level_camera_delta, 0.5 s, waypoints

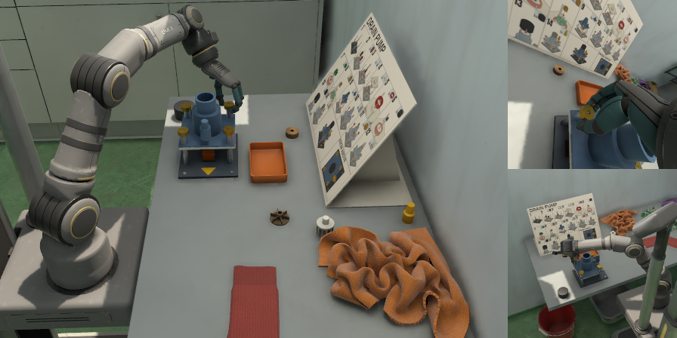R -69 703 1105, 0 100 0, 79 0 -62, 28, tips 14 17 105, 18 58 105, 3 58 105. Base. Camera 809, -1 63 77, 100 1 0

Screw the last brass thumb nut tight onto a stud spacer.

R510501499500500500498t499503500i500499500m501501500 B500500500
